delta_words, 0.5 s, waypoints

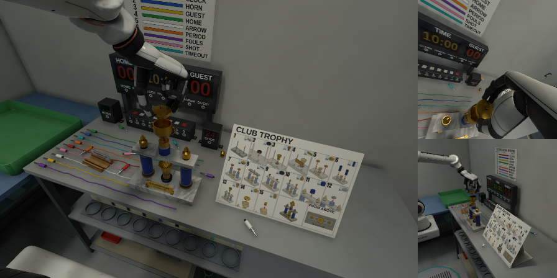R -113 287 496, -2 100 0, 72 1 69, 49, tips 21 28 177, 34 98 178, 9 99 178, -14 61 79, -31 60 72. Base. Camera 634, 5 62 78, 100 -8 0

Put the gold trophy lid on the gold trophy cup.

R down 12 tipright 1 close 15t501516497i499491498m500491497r500500500l501500500 B500500500
